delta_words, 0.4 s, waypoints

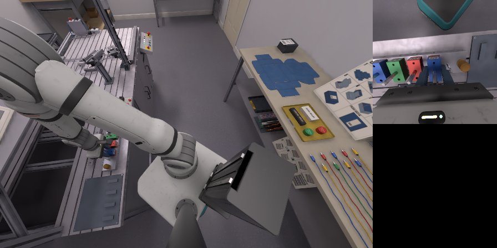R -435 675 197, 0 100 0, 14 0 -99, 31. Base. Camera 734, 0 87 49, 100 0 0

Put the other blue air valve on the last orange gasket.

R down 8 tipaway 0 close 31 B500500500
